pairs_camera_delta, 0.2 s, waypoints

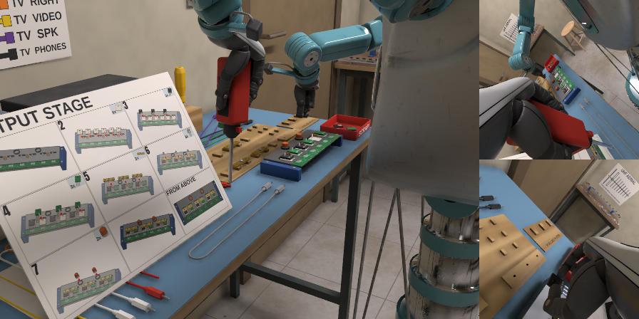R 173 -115 1285, -2 92 40, 40 -36 84, 7, tips 18 31 107, 18 61 108, 7 45 63. L -1 -100 796, -14 88 45, -54 32 -78, 35, tips 2 -13 123, 22 -61 125, 3 -66 126. Base. Camera 453, -1 -93 -37

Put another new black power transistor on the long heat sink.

R: position x=-2 y=+0 z=-3 rotation rx=+0.2 ry=+0.0 rz=-0.1 grip=-7 thumb thumb_x=+0 thumb_y=+6 thumb_z=-3 index index_x=+1 index_y=-8 index_z=-4 middle middle_x=+0 middle_y=+0 middle_z=+0 | L: position x=-2 y=+1 z=-3 rotation rx=+0.2 ry=+0.0 rz=-0.1 grip=-15 thumb thumb_x=+5 thumb_y=-25 thumb_z=-4 index index_x=-1 index_y=+12 index_z=-5 middle middle_x=+0 middle_y=+9 middle_z=-3 | base forward=-9 left=+41 turn_left=-4.3
